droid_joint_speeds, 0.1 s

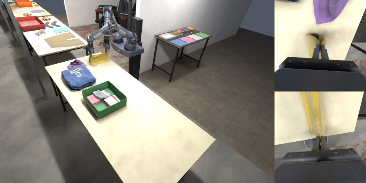R joints -48 49 -12 111 -22 41 58, 346 -4 119, 0 -17 -99, 0 -99 17, 5. L joints -19 61 -2 70 -10 52 24, 568 -4 120, 0 -17 -99, 0 -99 17, 7. Torso joints 577. Base. Camera 1264 1683 1045, -52 -56 -64, -77 63 8

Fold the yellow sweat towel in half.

[-0.26, 0.06, -0.10, -0.22, -0.05, 0.60, 0.12, 0.96, 0.30, -0.19, 0.31, 0.13, 0.26, -0.12, -0.29, 0.95, -0.001, 0.000, 0.000, 0.00]
